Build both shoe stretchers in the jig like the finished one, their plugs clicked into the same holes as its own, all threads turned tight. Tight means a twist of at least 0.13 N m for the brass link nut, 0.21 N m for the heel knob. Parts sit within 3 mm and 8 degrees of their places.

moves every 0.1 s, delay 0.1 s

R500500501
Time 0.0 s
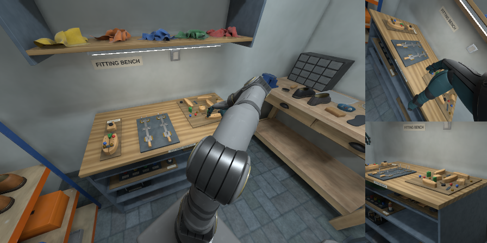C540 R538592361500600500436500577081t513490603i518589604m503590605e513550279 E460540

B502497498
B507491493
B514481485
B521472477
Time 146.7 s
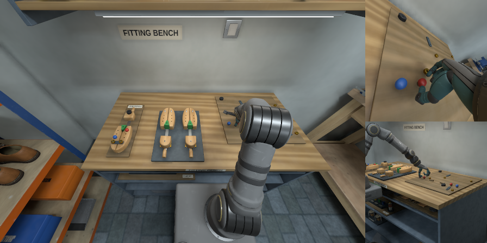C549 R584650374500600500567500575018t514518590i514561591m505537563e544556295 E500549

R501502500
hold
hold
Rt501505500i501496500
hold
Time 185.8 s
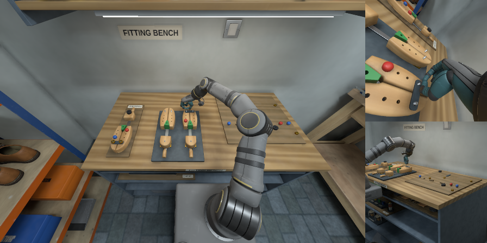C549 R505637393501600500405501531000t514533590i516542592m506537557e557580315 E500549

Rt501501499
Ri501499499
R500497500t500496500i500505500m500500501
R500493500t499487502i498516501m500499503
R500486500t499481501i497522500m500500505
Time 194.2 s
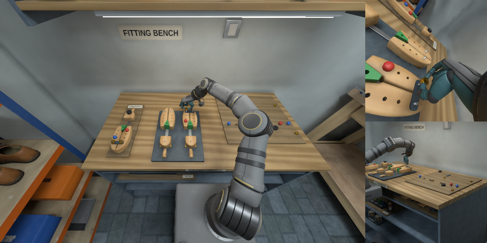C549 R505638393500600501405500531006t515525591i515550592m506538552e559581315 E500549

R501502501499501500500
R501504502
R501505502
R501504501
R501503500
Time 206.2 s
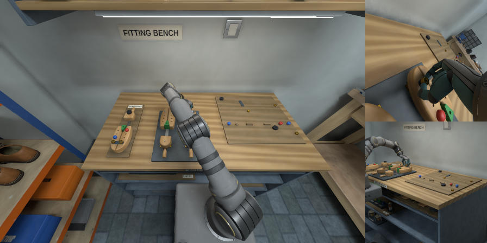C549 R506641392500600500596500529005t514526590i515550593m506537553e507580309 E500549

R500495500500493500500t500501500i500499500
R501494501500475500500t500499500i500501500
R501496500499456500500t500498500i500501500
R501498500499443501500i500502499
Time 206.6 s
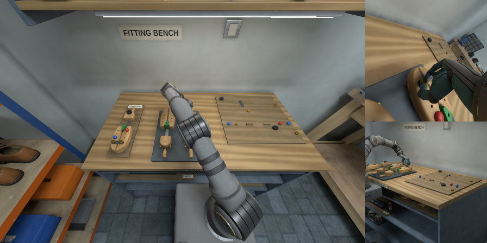C549 R506640392500600500592500540007t514525590i515551593m506537553e508577307 E500549

R501499500500439501500t500497500i500502500
R501500501500438501500t499497500i499504500
R500500500500438501500t500499500i499504499m500499504
R500501501500439501500m500500505
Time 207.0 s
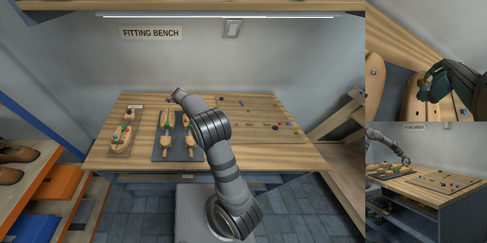C549 R506640392500600499541501591011t514522590i515554593m506537553e518562298 E500549

R500500502500440501500m500500505
R501500502500440501500m500500505
R500498502500439502500e575528527
R500496502500438503500m500500503
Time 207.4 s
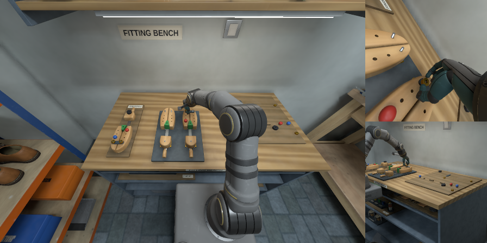C549 R505641392502600498466502594012t514522590i514557592m506537559e538561302 E500549

R501495503500439504500
R502499502500451503500
R503503501500466503500
R502504500499483501500
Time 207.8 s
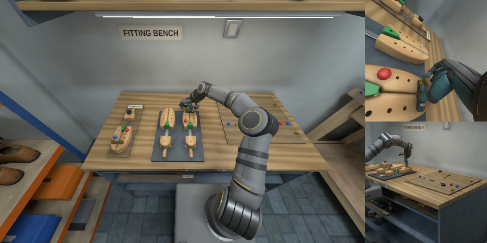C549 R504640393501600500411501546012t514522590i514557592m506537562e557576312 E500549

R501502500499493501500
hold
hold
hold
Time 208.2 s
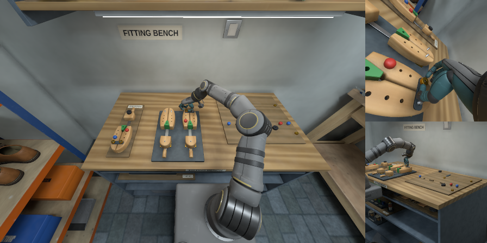C549 R505641393500600500405500532012t514522590i514557592m506537562e557581315 E500549

Rt501505500i501495500
R501499500500501500500
Ri501495500
R500499500500502500500t500498500i500495500
R500499500500503500500i500495500
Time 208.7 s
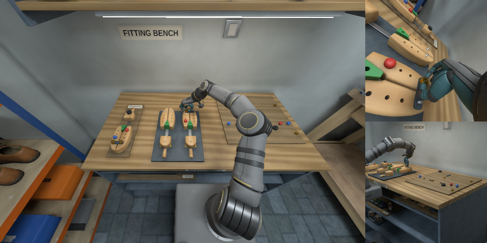C549 R505641393500600499405500532007t514525591i515552592m506537562e557581315 E500549

R500499500500508500500t500501499i500498499
R501499500500526499500t501505498i501497498m500500498
R501500499500546499500t501507497i501495496m500500497
R501501498500560499500
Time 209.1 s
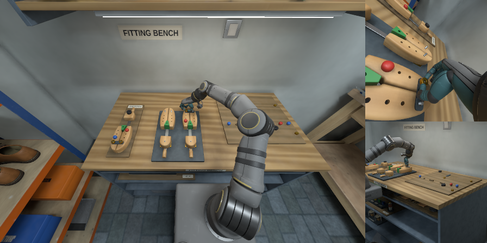C549 R505641393500600499410501544007t514524590i515550592m506537562e557578313 E500549

R501501498500564499500t501507498i501493497m500500497
R501500498500562500500
R501499499501559500500i501493497m500500497
R501499499501559500500
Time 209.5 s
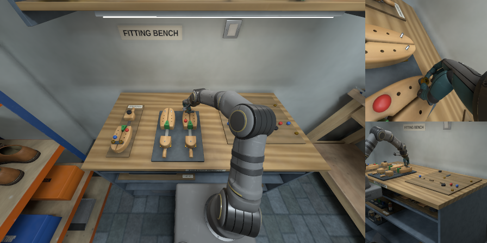C549 R505642393501600498466502594006t514526590i515551592m506537558e540562302 E500549

R500498499501562499500
R500498499501565498500t501505498m500500498
R500498499501566498500
R500498500501565498500
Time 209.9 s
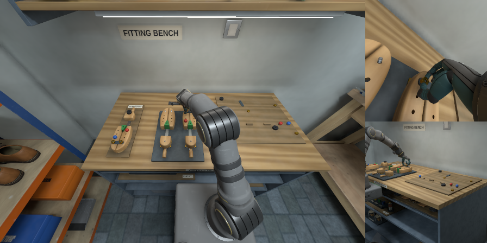C549 R506641392499600498541502591006t514526590i515551592m506537556e518563298 E500549

R499498500500564498500i502493497m500500498
R498499499500549498500
R499500499500527499500
hold
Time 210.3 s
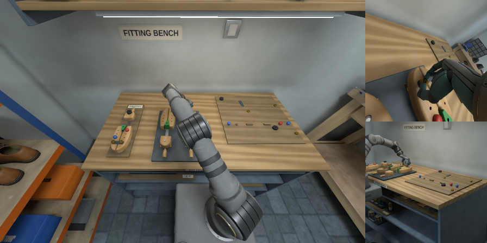C549 R506641392500600500593500537006t514525591i516550592m506537553e507578307 E500549

hold
R499499500499498500500m500501500
R499499500499493500500t501502499i500497499
R499498500499475500500t500499500i500501500m500499500
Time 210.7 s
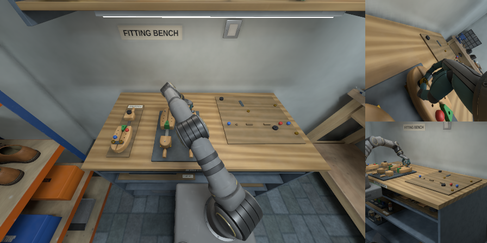C549 R506641392500600500595500530006t514525590i516550592m506537553e507580308 E500549

R500498501500456500500m500499500
R501497501500443501500t499498500i500501499
R501498500500438501500t499497500i500502499
R501499500500438501500t499496500i500504500
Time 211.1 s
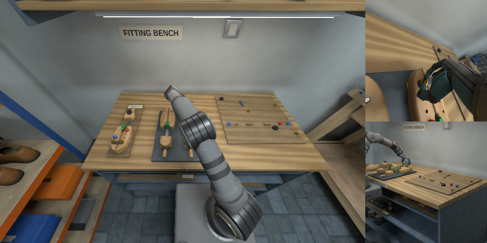C549 R506640392500600499573500569007t514524590i516552592m506537553e510569301 E500549

R500500500500438501500t500498500i499505500m500500503
R500500501500439501500t501500500m500500505
R500500502500440501500i499501500m500500506
R500499502500439501500i499500500m500500505
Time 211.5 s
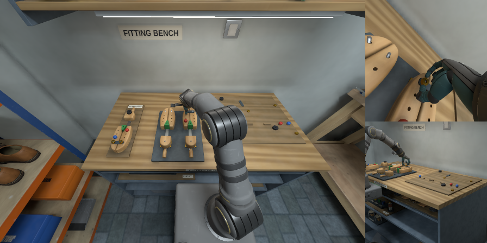C549 R505641392501600498503502600013t514521590i516556592m506537556e526560298 E500549

R500498502500439502500m499500504e575527527
R501495503500438503500
R502495503500440503500m500500502
R502498502500451503500
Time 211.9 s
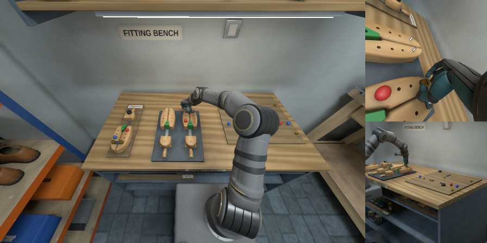C549 R504641392502600499432502574012t514522590i515557592m505536561e550567307 E500549

R502503501500466503500
R501504500500482502500
hold
hold
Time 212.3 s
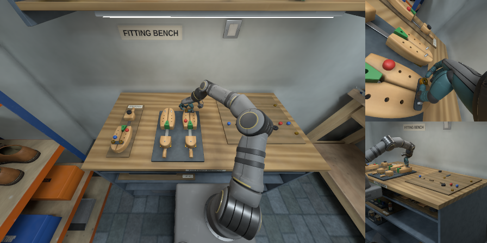C549 R505641393500600500406500533012t514522590i515557592m505536562e557580314 E500549

hold
Rt500505500i500495500
R500499500500501500500
R500499500500502500500i500495500
Rt500498500i501495500
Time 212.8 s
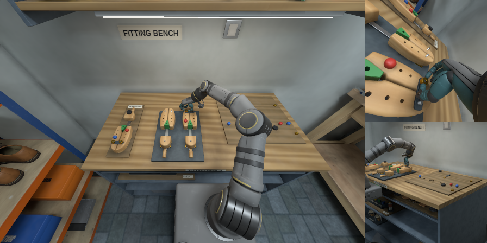C549 R505641393500600500405500532008t514524591i515553592m506536562e557580315 E500549

R500499500500503500500i501495500
R500499500500508500500t500500499i500499499
R501499500500526499500t500504498i500498498m500500499
R501500500499546499500t501507497i501496497m500500497
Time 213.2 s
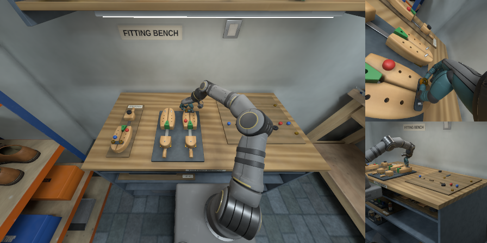C549 R505641393500600500407500536008t514522591i515550592m506536562e557579314 E500549

R501501499499560499500t501507497i501495497
R501501498500564500500t501506498m500500497
R501500498501562500500t501505498m500500497
R501499499501559500500
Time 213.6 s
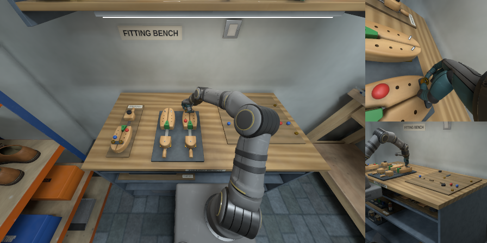C549 R505642393501600498448502585006t514525590i515551591m506537559e546564305 E500549

R501499499501559499500m500500497
R500498499501562499500
R500498499501565498500
R500498500501566498500m500500498
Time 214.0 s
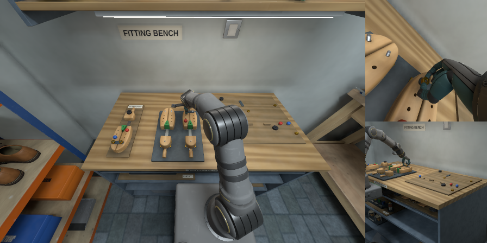C549 R506642392499600498521502598005t514526590i515551592m506537556e521561298 E500549

R500498500501565498500
R499498500500564498500
R499499499500549498500m500501499
R499500498499527499500
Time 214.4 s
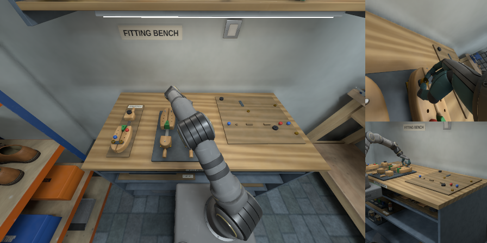C549 R506641392499600500586501551006t514525590i515551592m506537554e507574304 E500549

hold
hold
hold
R499499499500498500500t501503499i501496498
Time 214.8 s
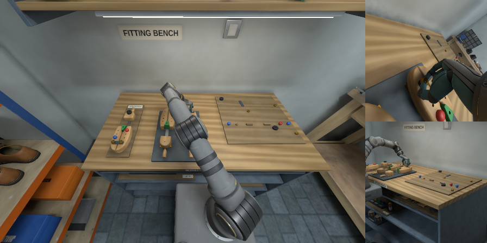C549 R506641392500600500595500530006t515526590i515551592m506538553e506581308 E500549

R499498500500493500500t500501500i500499500
R500497500500475500500t500499500i500501500
R501497501499456500500t500498500i500501500
R501498500500443500500t500497500i500502500
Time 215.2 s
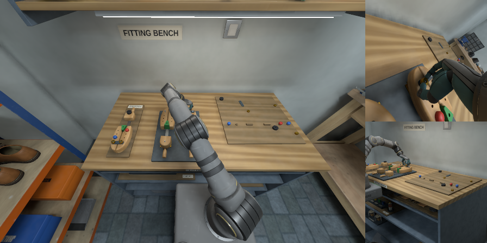C549 R506641392500600500592500540007t515525590i515552592m506538553e506578306 E500549

R501499500500439500500i500502500
R500499500500438501500t499498500
R500500501500438501500i500503499m500499504
R500500501500439501500m500500505
